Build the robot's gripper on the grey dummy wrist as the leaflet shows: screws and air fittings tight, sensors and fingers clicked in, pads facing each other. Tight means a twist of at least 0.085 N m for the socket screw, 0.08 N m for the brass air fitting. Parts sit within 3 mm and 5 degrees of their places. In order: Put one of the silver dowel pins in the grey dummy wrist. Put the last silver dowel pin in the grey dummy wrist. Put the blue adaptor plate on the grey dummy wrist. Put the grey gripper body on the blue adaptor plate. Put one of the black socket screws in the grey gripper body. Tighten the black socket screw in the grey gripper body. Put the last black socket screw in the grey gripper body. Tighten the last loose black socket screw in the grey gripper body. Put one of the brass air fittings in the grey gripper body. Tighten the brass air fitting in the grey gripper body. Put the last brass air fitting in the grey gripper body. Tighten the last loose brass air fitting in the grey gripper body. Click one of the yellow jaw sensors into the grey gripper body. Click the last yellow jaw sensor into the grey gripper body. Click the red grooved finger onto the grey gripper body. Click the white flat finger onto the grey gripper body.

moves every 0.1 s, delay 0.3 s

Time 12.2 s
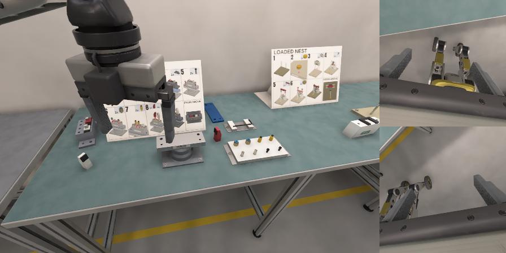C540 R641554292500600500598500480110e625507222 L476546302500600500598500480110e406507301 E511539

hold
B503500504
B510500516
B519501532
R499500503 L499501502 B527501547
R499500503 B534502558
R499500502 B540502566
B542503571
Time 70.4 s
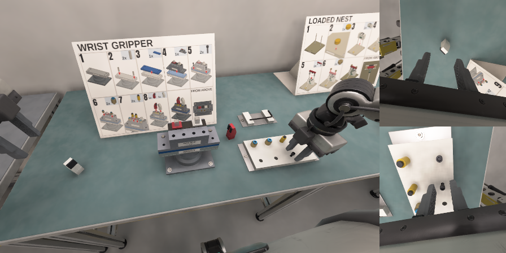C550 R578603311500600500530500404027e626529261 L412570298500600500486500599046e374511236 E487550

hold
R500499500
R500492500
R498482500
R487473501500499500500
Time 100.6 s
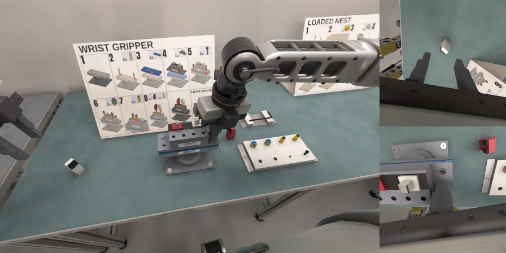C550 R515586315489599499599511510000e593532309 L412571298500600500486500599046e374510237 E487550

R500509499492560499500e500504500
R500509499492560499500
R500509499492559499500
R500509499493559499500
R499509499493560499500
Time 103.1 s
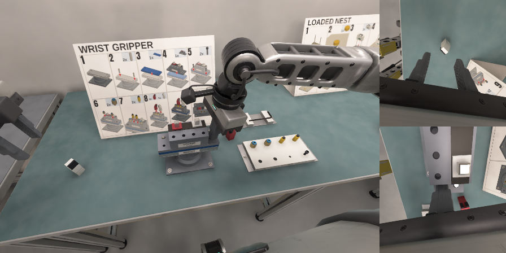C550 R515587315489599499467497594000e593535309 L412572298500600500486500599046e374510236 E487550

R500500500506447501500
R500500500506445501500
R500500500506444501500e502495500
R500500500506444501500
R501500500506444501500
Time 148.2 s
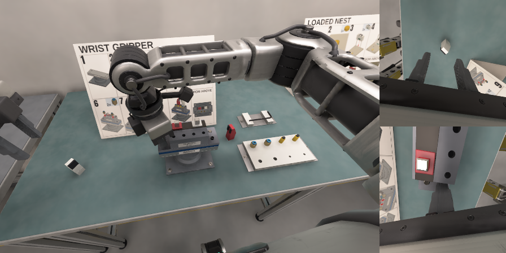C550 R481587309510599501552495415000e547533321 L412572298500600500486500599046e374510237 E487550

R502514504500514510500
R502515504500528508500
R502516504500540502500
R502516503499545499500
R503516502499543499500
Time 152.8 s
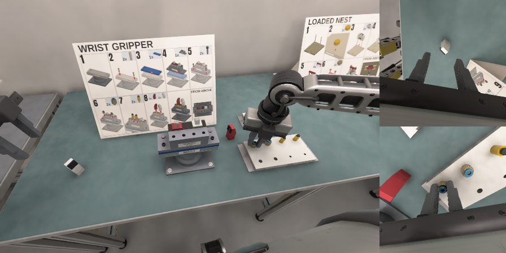C550 R551605321500600500596500473016e614536288 L412571298500600500486500599046e374510236 E487550

R497481499500496500500
R485471497500486499500
R471463495500475499500
R460461492500469500500
R455462491499467500500
R453464491499466500500e463490536
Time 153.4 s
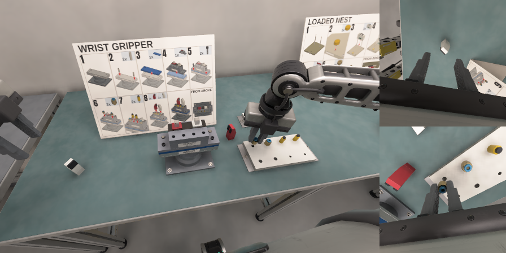C550 R547595321500600501599500488016e611534292 L412571298500600500486500599046e374510236 E487550

R451466491500466500500e459486535
R450469490500466500500
R448471489500467500500
R446473490500467500500
R446479489500467500500
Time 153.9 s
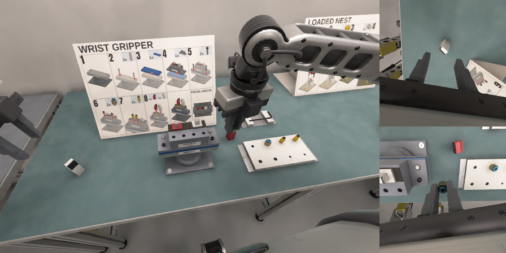C550 R519574315500600500584499554016e590529311 L412571297500600500486500599046e374510236 E487550

R450490490500469500500
R457502491500473501500
R472510495500481501500
R487513498500489501500
R496511499
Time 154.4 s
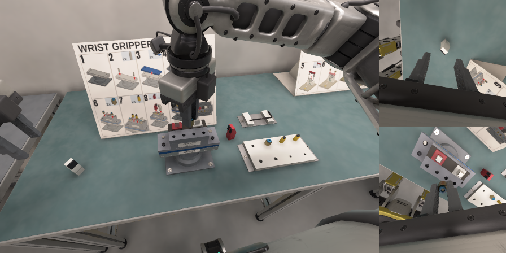C550 R494565310501600501545499589016e562525320 L412571298500600500486500599046e374510236 E487550

R499507500500499500500
R500503500
hold
hold
R500505501
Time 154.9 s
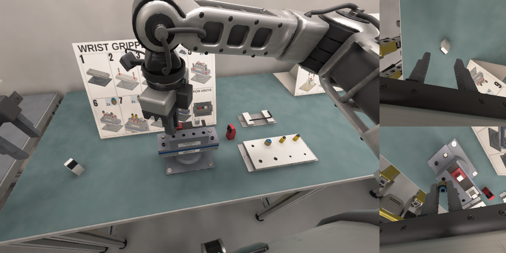C550 R489570309500600500531500595016e559527321 L412571298500600500486500599046e374510236 E487550

R500509501
R500509501
R501506500
R500505500
R500505500499501501500
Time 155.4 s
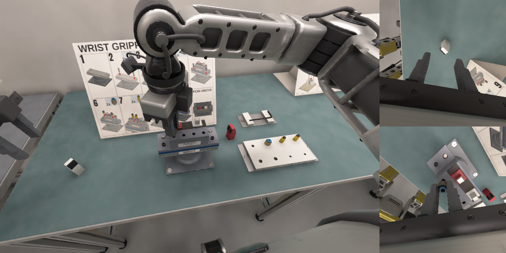C550 R489573309500600500531500595016e559529321 L412571297500600500486500599046e374510236 E487550

hold
R500501500500500500500
hold
hold
R501500500500523500500
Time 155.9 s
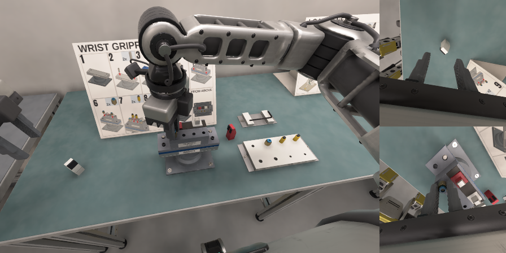C550 R489575309499600500532500595016e560530320 L412571297500600500486500599046e374510236 E487550

R501501500500546500500
R501501500500555500500e501497500
R501501500499555500500
R501501500499555500500
R501501500500556500500
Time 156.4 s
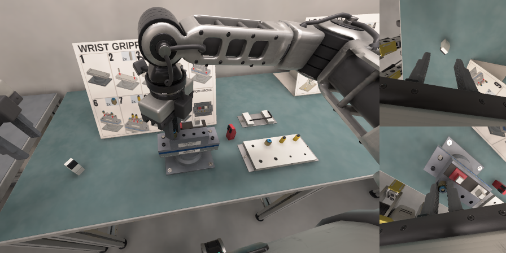C550 R489575310500600500569500573016e560529321 L412571298500600500486500599046e374510236 E487550

R500501500500556500500
R500501500499556500500
R500501500499555500500
R500501500500555500500
R500501500500556500500
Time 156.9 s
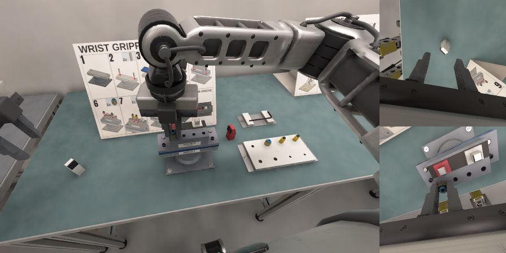C550 R489576310500600500598500479016e560530321 L412572297500600500486500599046e374510236 E487550

R500501500500556500500
R500501500500556500500
R500501500500556500500e499495500
R500501500500556500500
R500501500500555500500
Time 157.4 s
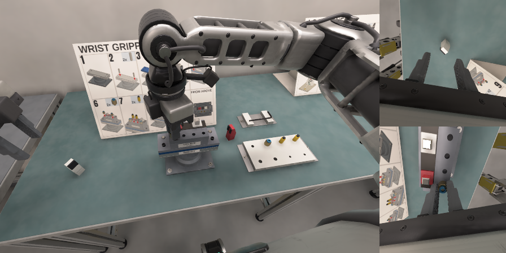C550 R489576309500600500522500402016e560530321 L412572298500600500486500599046e374510236 E487550

R500501500500555500500
R500501500500556500500
R500501500500556500500
R500501500500556500500
R500501500500555500500
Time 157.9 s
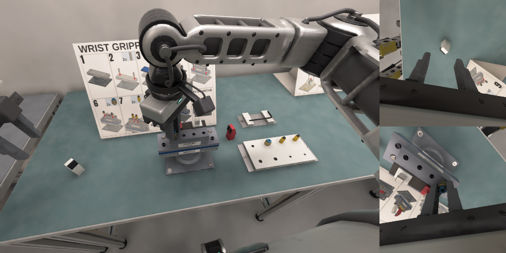C550 R489576309500600500435500424016e560528321 L412571298500600500486500599046e374510236 E487550

R500501500499555500500
R500501500499556500500
R500501500500556500500
R500501500500556500500
R500501500500552500500
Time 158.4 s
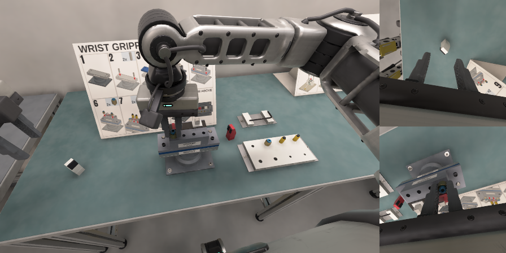C550 R489576309500600500401500516016e560528321 L412571298500600500486500599046e374510236 E487550

R500501500500533500500
hold
hold
hold
R501501500500477500515
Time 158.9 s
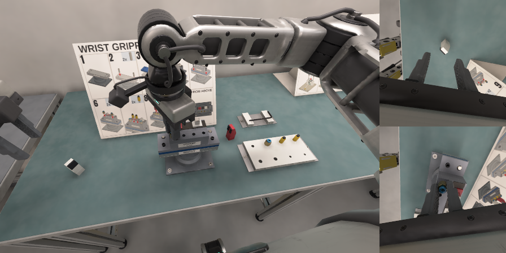C550 R489576309500600500444500583016e560528321 L412571298500600500486500599046e374510236 E487550

R501501500500454500505
R500501501500444500500
R499500500500443500500
R500500500500444500500
R500500500500444500500
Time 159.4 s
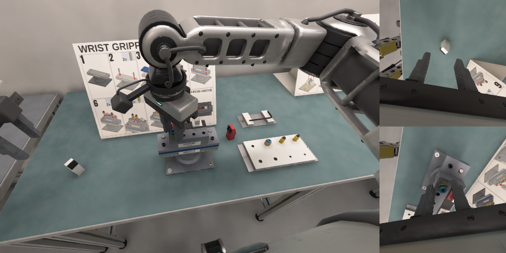C550 R489576309500600500415500552021e560529320 L412571297500600500486500599046e374510236 E487550

R500500500500444500500
R500500500500444500500
R500500500500444500500
R500500500500444500500
R500500500500444501500e502496500
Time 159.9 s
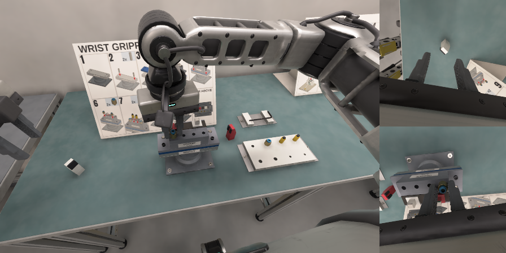C550 R489576309500600500412500453021e560529321 L412571298500600500486500599046e374510236 E487550

R500500500500444501500
R500500500500444500500
R500500500500444500500
R500500500500444500500
R500500500500444500500
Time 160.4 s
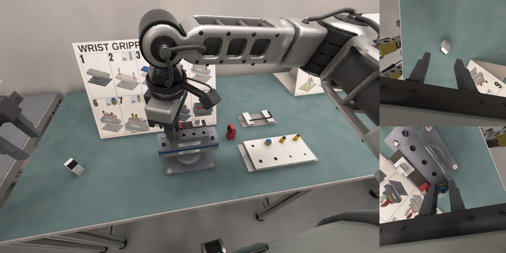C550 R489576309500600500496500400021e560528321 L412571297500600500486500599046e374510236 E487550

R500500500500444500500
R500500500500444500500
R500500500500444500500
R500500500500444500500
R500500500500444500500
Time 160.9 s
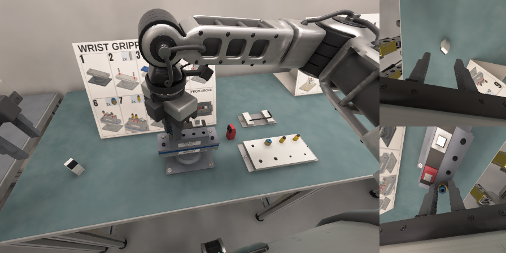C550 R489576309500600500584500446021e560529321 L412571298500600500486500599046e374510236 E487550

R500500500500444500500
R500500500500444500500
R500500500500452500479
R500500500500490500500
R500500500500531500500
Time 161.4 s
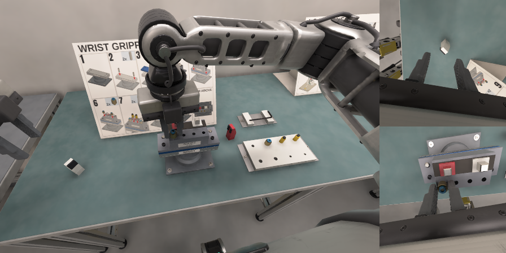C550 R489576309500600500584500554021e560530320 L412571298500600500486500599046e374510236 E487550

R500500500500552500500
R500500500500556500500
R500500500500556500500e500495500
R500500500500556500500
R500500500500556500500
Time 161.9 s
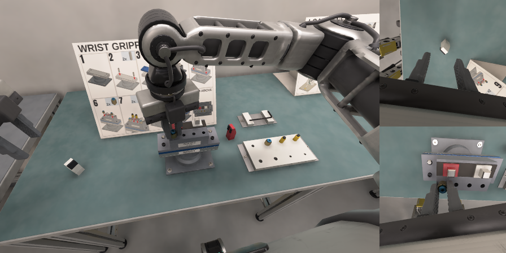C550 R489576309500600500597500523017e560530320 L412571298500600500486500599046e374510236 E487550

R500500500500556500500
R500500500500556500500
R500500500500556500500
R500500500500556500500
R500500500500556500500
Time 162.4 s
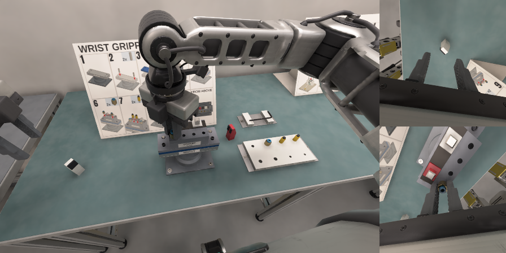C550 R489576309500600500569500428017e560529321 L412571297500600500486500599046e374510236 E487550

R501500500500556500500
R501500500500556500500
R501500500499557500500
R500500500499557500500
R500500500500556500500
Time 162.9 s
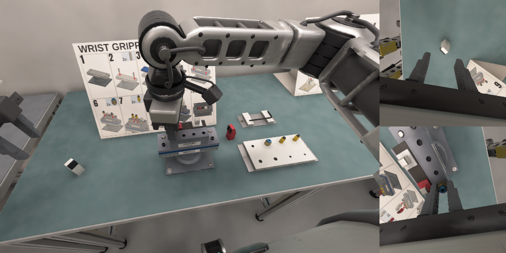C550 R489576309500600500473500404017e560529320 L412571297500600500486500599046e374510236 E487550

R500500500500556500500
R500500500500556500500
R500500500500556500500
R500500500500556500500
R500500500500556500500e501495501
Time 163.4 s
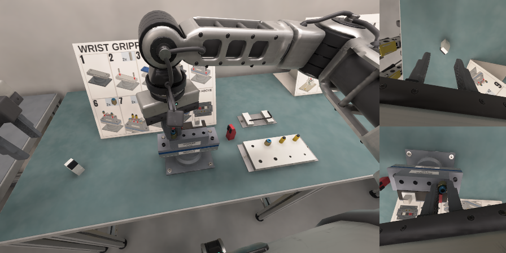C550 R489576309500600500401500485017e560529320 L412571297500600500486500599046e374510236 E487550

R500500500500556500500
R500500500500552500500
R500500500499533500500
hold
R500500500500502500500
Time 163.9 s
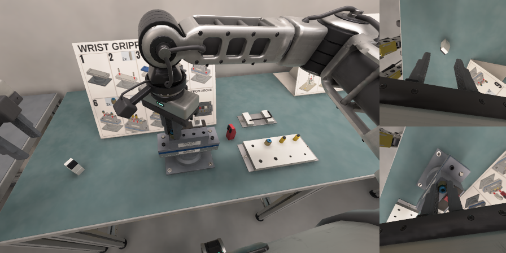C550 R489576309500600500429500570017e560528321 L412571297500600500486500599046e374510236 E487550

hold
hold
R500500500500477500514
R500500500500454500505
R500500500500445500500
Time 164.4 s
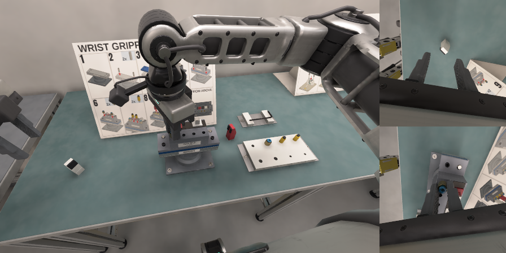C550 R489576309500600500444500583017e560528321 L412571298500600500486500599046e374510236 E487550

R500500500500444500500
R500500500500444500500
R500500500500444500500
R500500500500444500500
R500500500500444500500
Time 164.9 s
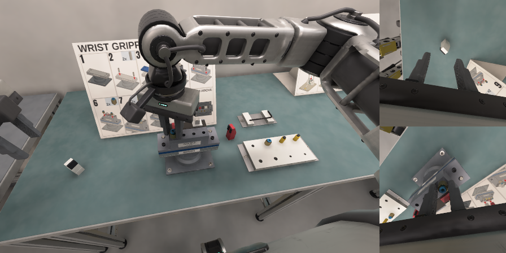C550 R489576309500600500401500513022e560528321 L412571298500600500486500599046e374510236 E487550

R500500500500444501500
R500500500500444501500
R500501500500444500500
R500500500500444500500
R500500500500444500500
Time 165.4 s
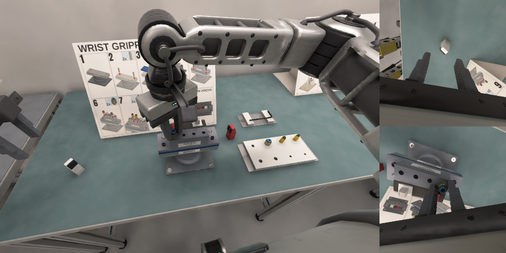C550 R489576309500600500439500421022e560529320 L412571298500600500486500599046e374510236 E487550

R500500500500444500500
R500500500500444500500e500497500
R500500500500444500500
R500500500500444500500
R500501500500444500500
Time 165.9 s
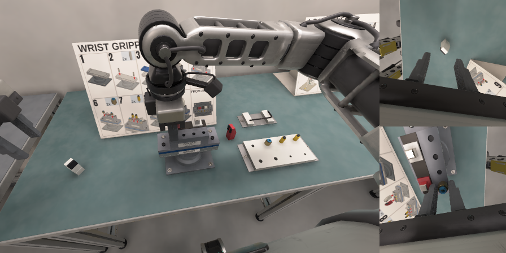C550 R489576309500600500537500407022e560529321 L412571298500600500486500599046e374510236 E487550

R500500500500444500500
R500500500500444500500
R500500500500444500500
R500500500500444500500
R500500500500444500500
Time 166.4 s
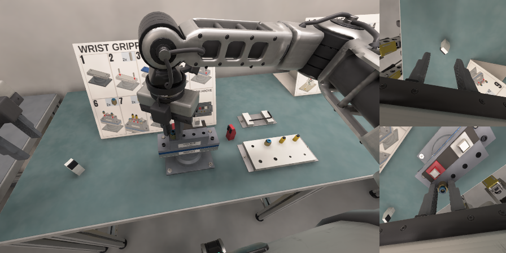C550 R489577309500600500599500485022e560530321 L412572297500600500486500599046e374510236 E487550

R500500500500451500479
R500500500500490500500
R500500500500532500500
R500500500500552500500
R500500500500556500500
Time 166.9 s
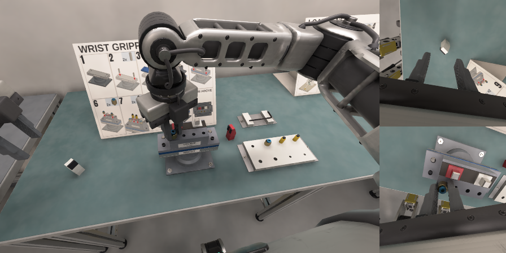C550 R489577309500600500572500569017e560530320 L412572297500600500486500599046e374510236 E487550

R500500500500556500500
R500500500500556500500e500498500
R500500500500556500500
R500500500500556500500
R500500500500556500500
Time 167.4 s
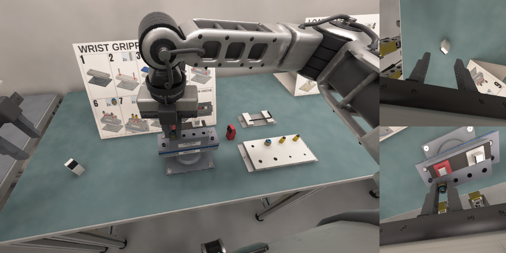C550 R489577309500600500598500482017e560530320 L412572298500600500486500599046e374510236 E487550

R500500500500556500500
R500500500500556500500
R500500500500556500500
R500500500500556500500e500497500
R500500500500556500500
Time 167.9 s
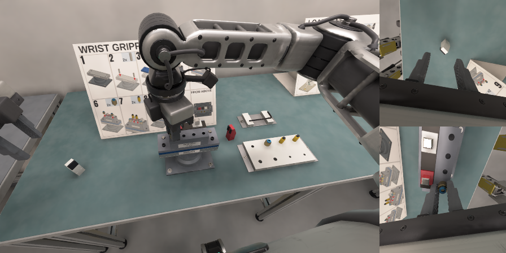C550 R489577309500600500534500406017e560530320 L412572297500600500486500599046e374510236 E487550

R500500500500556500500
R500500500500556500500
R500500500500556500500
R500500500500556500500
R500500500500556500500
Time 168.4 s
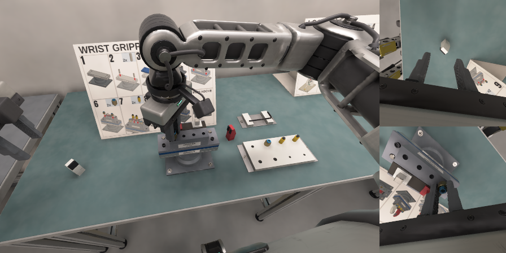C550 R489577309500600500436500423017e560530320 L412572298500600500486500599046e374510236 E487550

R500500500500556500500e501497500 Le500500499
R500500500500556500500
R500500500500556500500
R500500500500556500500
R500500500500553500500
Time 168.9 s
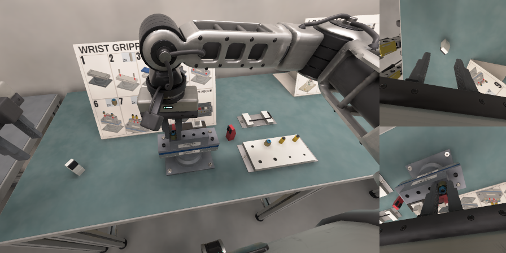C550 R489577309500600500401500516017e560529321 L412572297500600500486500599046e374510236 E487550

R500500500500533500500
R500500500500512500500
hold
hold
R500500500500477500515
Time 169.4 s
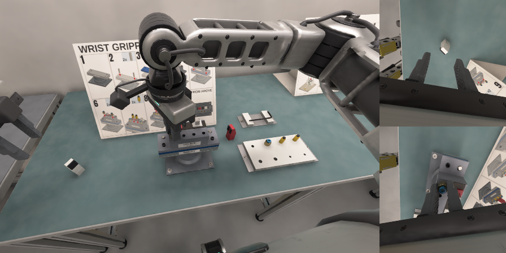C550 R489577309500600500444500583017e560529320 L412572298500600500486500599046e374510236 E487550

R500500500500454500505
R500500500500445500500
R500500500500444500500
R500500500500444500500
R500500500500444500500
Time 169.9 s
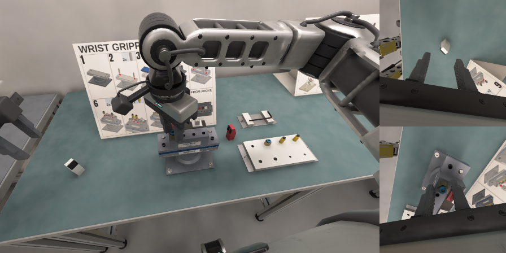C550 R489577309500600500414500552022e560529320 L412572298500600500486500599046e374510236 E487550

R500500500500444500500
R500500500500444500500
R500500500500444500500
R500500500500444500500
R500500500500444500500
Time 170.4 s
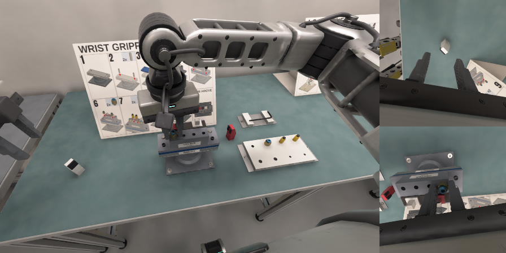C550 R489577309500600500412500452022e560530320 L412572297500600500486500599046e374510236 E487550

R500500500500444500500
R500500500500444500500
R500500500500444500500
R500500500500444500500
R500500500500444500500
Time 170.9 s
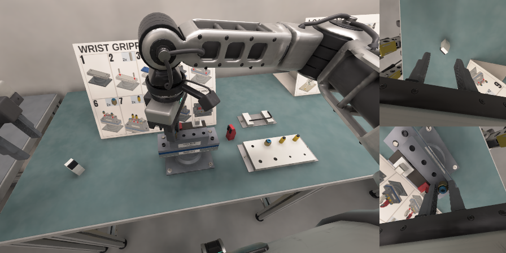C550 R489577309500600500507500400022e560530320 L412572298500600500486500599046e374510236 E487550

R500500500500444500500
R500500500500444500500
R501500500500444500500
R501500500500444500500
R500500500500444500500
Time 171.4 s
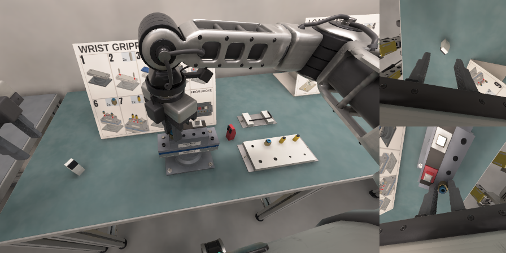C550 R489577309500600500589500455022e560530320 L412572298500600500486500599046e374510236 E487550

R499500500500444500500
R500500500500444500500
R500500500500452500479
R500500500500490500500e499496500
R500500500500531500500
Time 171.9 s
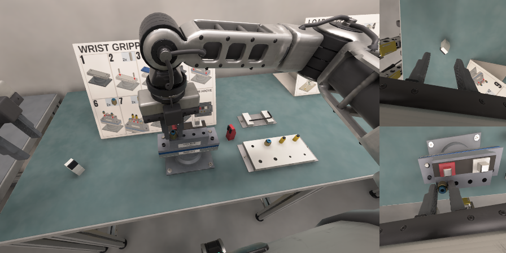C550 R489577309499600500589500545022e560531320 L412572297500600500486500599046e374510236 E487550

R500500500500552500500
R500500500500556500500
R500500500500556500500
R500500501499556500500
R500500501499556500500
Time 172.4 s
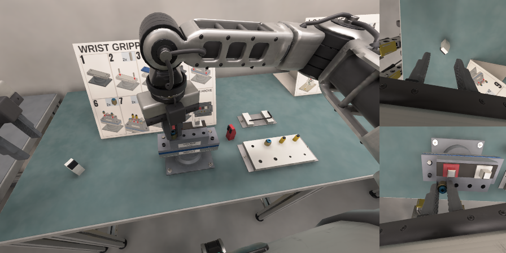C550 R489577309500600500597500523017e560530320 L412572297500600500486500599046e374510236 E487550

R500500500500557500500
R500500500500557500500
R500500500500556500500
R501500500500556500500
R501500500500556499500
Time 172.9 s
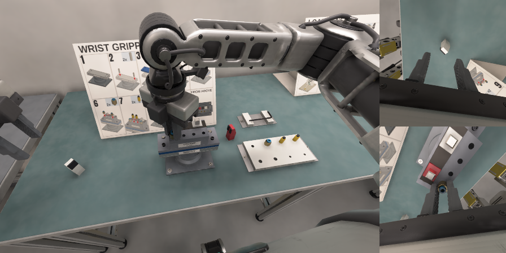C550 R489577309500600500569500427017e560530320 L412572298500600500486500599046e374510236 E487550

R501500500500556499500e498497500
R501500500500556499500
R501500500500556500500
R501500500499556500500
R501500500499556500500
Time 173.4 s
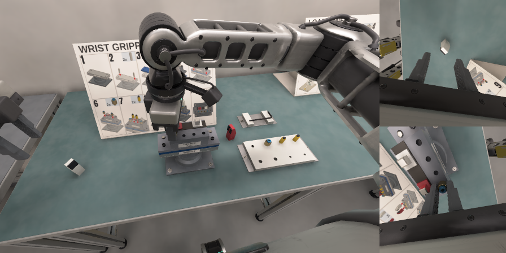C550 R489578309500600500473500404017e560530320 L412572298500600500486500599046e374510236 E487550

R501500500499556499500e500495501
R501500500500556499500
R500500499500556500500
R500500499500556500500
R500500499500557500500
